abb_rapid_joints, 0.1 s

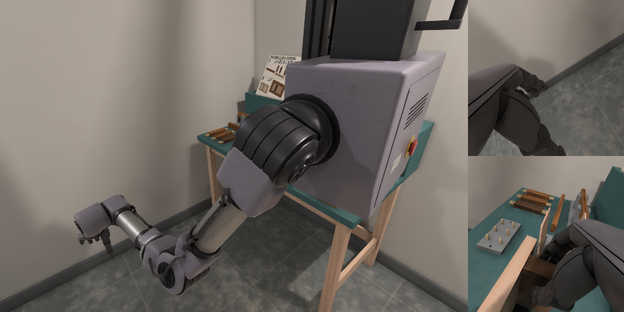R joints 36 50 49 72 -68 -17, 551 -629 150, 7 40 -91, 99 -17 0, 36, tips 15 21 124, 23 72 125, 5 72 125, -13 73 121, -34 74 109. L joints 21 20 75 22 -60 -6, 592 425 28, 0 0 -100, -100 0 0, 96, tips 15 12 123, 26 -105 124, 5 -106 125, -16 -106 122, -40 -102 103. Torso joints 488. Base. Camera -154 489 669, 65 -60 -47, -70 -72 -4
T_ROB_R: MoveAbsJ [35.9,49.7,49.4,72.1,-67.9,-17.3], vmax, fine, tool0;
T_ROB_R: g_MoveTo 36.3;
T_ROB_R: Set_thumb [15.1,20.6,124.1];
T_ROB_R: Set_index [22.7,71.9,125.3];
T_ROB_R: Set_middle [5.0,72.0,125.1];
T_ROB_R: Set_ring [-13.1,73.0,121.2];
T_ROB_R: Set_little [-33.6,73.6,109.2];
T_ROB_L: MoveAbsJ [21.1,19.8,74.8,22.1,-60.0,-5.9], vmax, fine, tool0;
T_ROB_L: g_MoveTo 96.0;
T_ROB_L: Set_thumb [15.0,12.0,123.1];
T_ROB_L: Set_index [25.9,-105.4,124.4];
T_ROB_L: Set_middle [5.0,-106.2,125.3];
T_ROB_L: Set_ring [-16.1,-106.3,121.7];
T_ROB_L: Set_little [-39.7,-102.0,103.2];
Set_torso [487.6];
Set_base [0.0,0.0,0.0];

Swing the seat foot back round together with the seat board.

T_ROB_R: MoveAbsJ [35.4,49.1,49.5,72.0,-67.2,-17.4], vmax, fine, tool0;
T_ROB_R: g_MoveTo 36.5;
T_ROB_R: Set_thumb [15.1,21.6,124.0];
T_ROB_R: Set_index [22.9,72.0,125.3];
T_ROB_R: Set_middle [5.0,71.9,125.4];
T_ROB_R: Set_ring [-13.4,72.3,121.2];
T_ROB_R: Set_little [-33.3,73.5,109.2];
Set_base [0.0,-0.1,0.0];
